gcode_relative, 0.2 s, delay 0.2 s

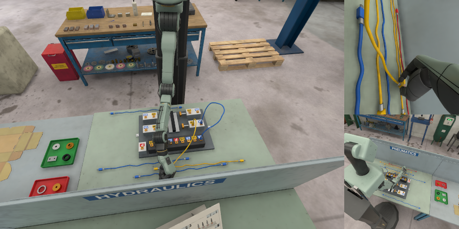R 777 -7 25, 44 -34 -83, 65 76 4, 0, tips 7 44 145, 23 71 149, 8 52 78, -14 49 70. Base. Camera 1073 67 1033, -62 -4 -79, -5 100 -1

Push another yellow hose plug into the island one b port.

G91 G1 X-0.2 Y0.0 Z21.4 A0.0 B0.0 C0.0 S28.0
M100 (thumb) 4.7 -8.8 1.3
M100 (index) -1.2 10.0 0.4
M100 (middle) 0.0 -0.1 4.9
M100 (ring) 0.0 -0.7 3.8
